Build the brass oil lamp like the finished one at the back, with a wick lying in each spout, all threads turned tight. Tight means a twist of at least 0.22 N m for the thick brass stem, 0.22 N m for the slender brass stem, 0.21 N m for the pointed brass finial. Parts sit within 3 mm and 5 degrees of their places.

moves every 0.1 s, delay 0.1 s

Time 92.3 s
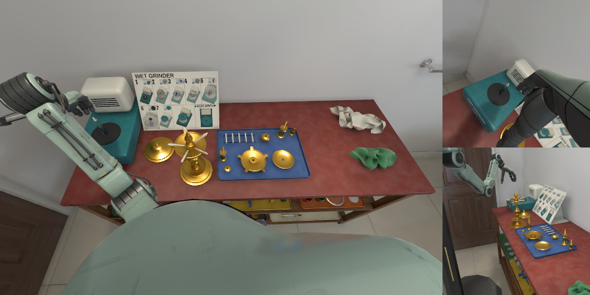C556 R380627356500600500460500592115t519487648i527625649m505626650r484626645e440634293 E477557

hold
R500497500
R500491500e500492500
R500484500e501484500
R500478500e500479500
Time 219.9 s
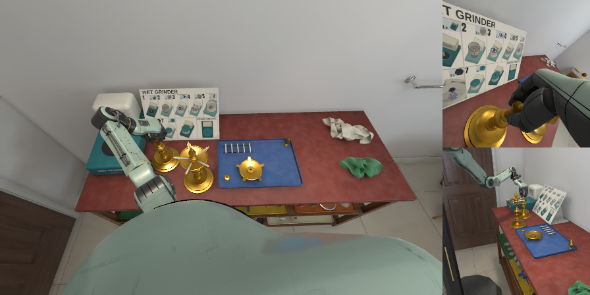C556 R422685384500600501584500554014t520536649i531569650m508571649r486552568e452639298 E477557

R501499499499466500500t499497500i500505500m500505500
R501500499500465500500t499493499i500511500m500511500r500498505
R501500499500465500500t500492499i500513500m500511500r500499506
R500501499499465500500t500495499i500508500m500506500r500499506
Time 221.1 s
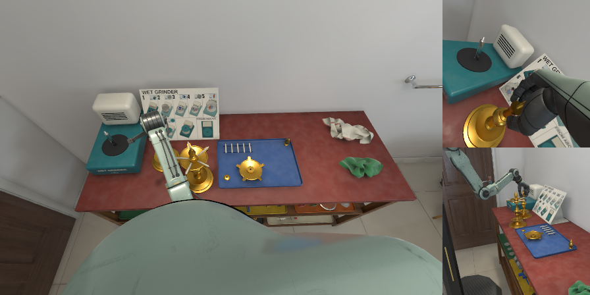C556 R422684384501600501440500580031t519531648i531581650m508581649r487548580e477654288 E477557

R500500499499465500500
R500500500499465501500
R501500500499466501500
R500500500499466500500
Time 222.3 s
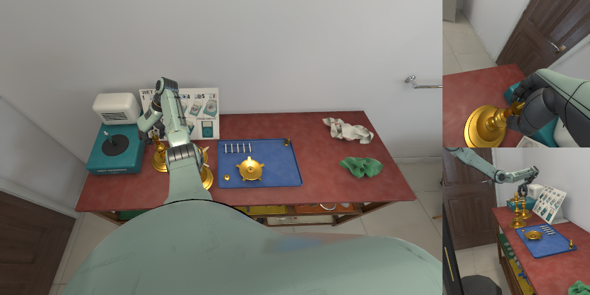C556 R422683384500600500415500447031t519531648i531581650m508581649r487548580e472627321 E477557

hold
hold
hold
hold
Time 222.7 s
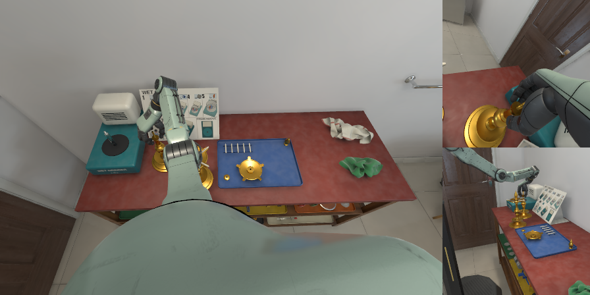C556 R422683384500600500417500445031t519531648i531581650m508581649r487548580e471625323 E477557

hold
R499501501
hold
R500500500
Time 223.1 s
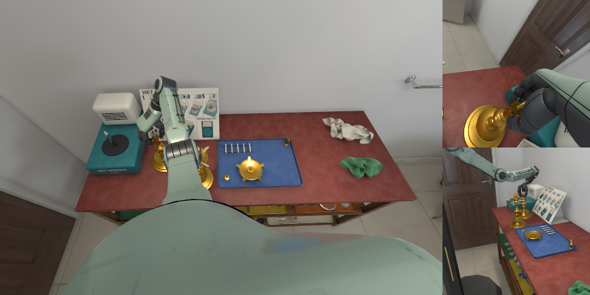C556 R422683384500600500417500445031t519531648i531581650m508581649r487548580e471625323 E477557

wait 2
Rt500501500i500498500m500498500
Rt500503500i500496500m500496500
Ri500496500m500496500
Rt500503500i500495500m500496500
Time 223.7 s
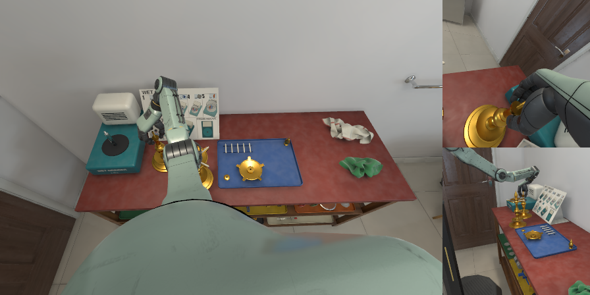C556 R422683384500600500417500445027t519533648i531579650m508579650r487548580e471625323 E477557

Rt500503500i500495500m500496500
Ri500495500m500496500
Rt500503500i500495500m500496500
Rt500499500i499499500m500499500
Rt501506499i499497499m500498499r500500499
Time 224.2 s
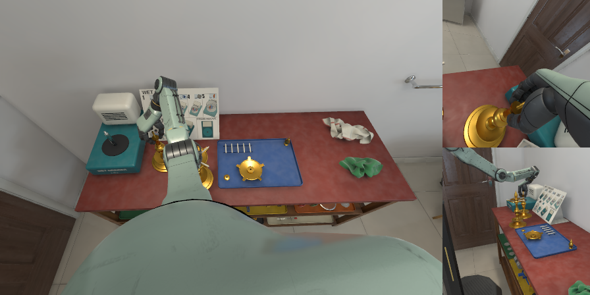C556 R422683384500600500417500445019t520535648i532573650m508574650r487548580e471625323 E477557

Rt501512497i498495498m500495498r500500496
R501500500500504500500t501515496i499493497m499494497
R500500500500516500500t501513496r500500496
R500500500500526500500t502513496i499492497m499493497r500500497
R500499500500531500500r500500497
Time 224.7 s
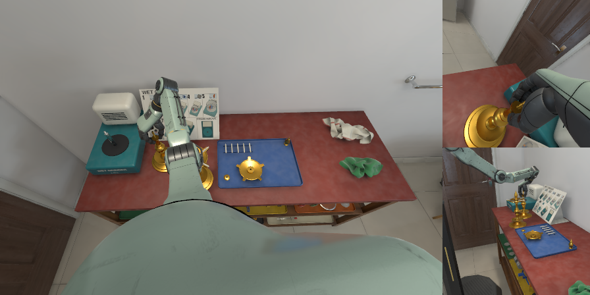C556 R423684384500600500411500454017t519538648i531573649m508574649r487548576e472629320 E477557

R500499500500534500500i498492498r500501497
R500499500500535500500r500501497
R500499500501536501500
R500500500501536501500r500501497
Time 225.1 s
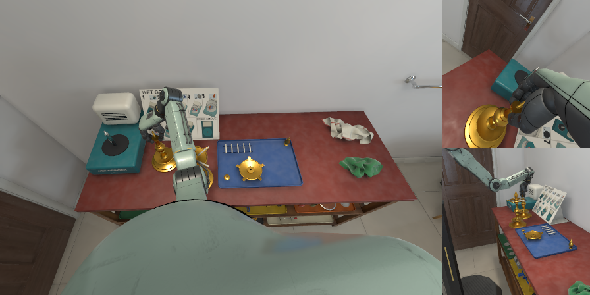C556 R423684384501600499400501503016t519538648i531573650m507573649r487549572e477642307 E477557

R500500500500536500500
R500500500500536500500
R500499500500536500500r500501498
R501499500500535500500
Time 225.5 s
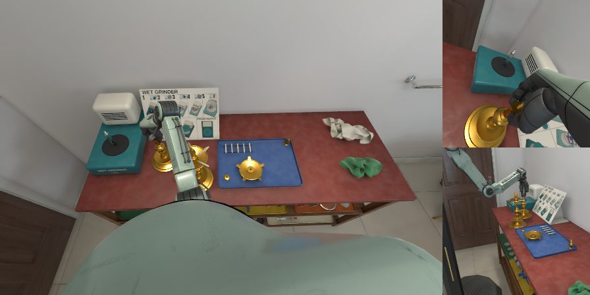C556 R422684384500600499417500556016t519538648i531573650m507573649r486550569e478652294 E477557

R501500500501534499500
R501500500501534499500
R501499500500535500500
R501499500500535500500
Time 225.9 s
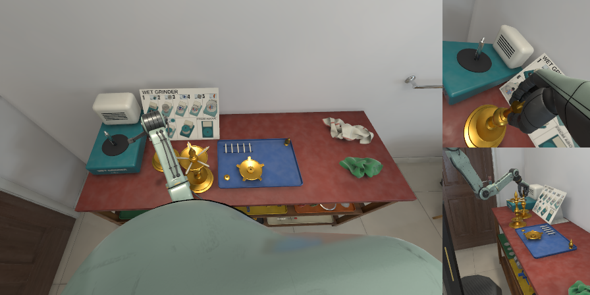C556 R423684384500600500457500590016t520538648i531573650m507573649r486551567e476655286 E477557

R501499500500534499500
R501499500500534499500
R501500500500535499500
R501499500500536500500
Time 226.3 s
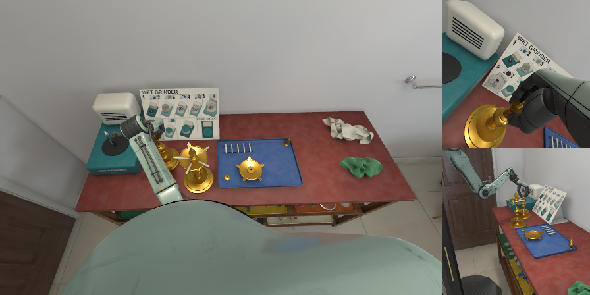C556 R423684383499600500516500599016t520538648i531573650m507573649r486551567e467653286 E477557

R501499500500536500500t500513497i499491497m500495498r500501500
R501499500500536499500
R501499500500536499500
R501499500500536499500
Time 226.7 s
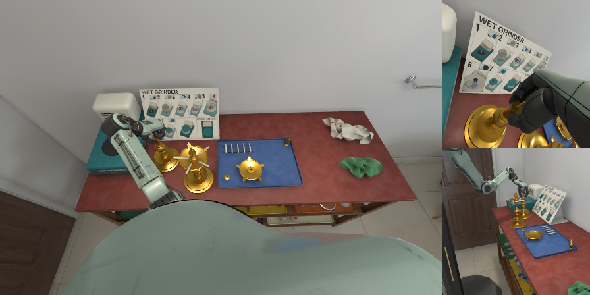C556 R422684383499600500560500580016t519537648i531572650m508573649r486552567e460648291 E477557

R501499500500536500500
R501499499500528500500
R502499499499513500500
hold
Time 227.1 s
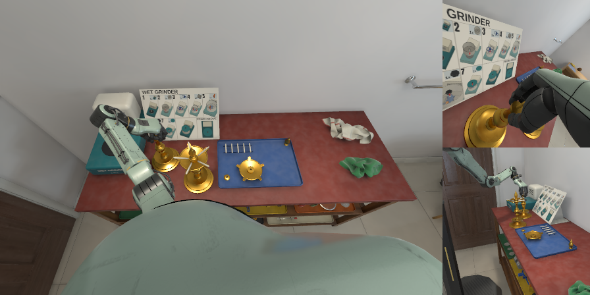C556 R422684383500600501592500540016t518537648i532572650m508573649r486552567e450637300 E477557

Rt503514496i498493498
hold
R501499499500499500500t501507498i499496499m500497499
R501499499500497500500t499500500i500499500m500501500
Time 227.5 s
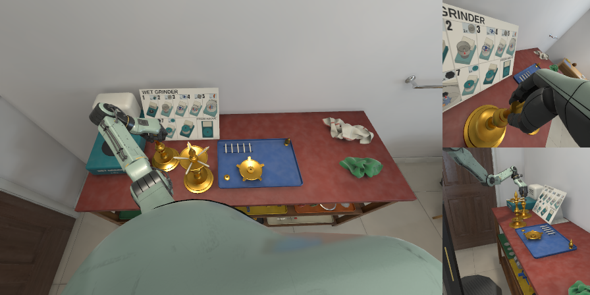C556 R422684383500600500593500538016t519537648i531572650m508573649r486552567e450635301 E477557

R501500499500493500500t499499500i500500499
R501500499500489500500i500501500m500501500
R501500499500481500500t499500500m500501500
R500500500500471501500t499500500i500501500m500502500
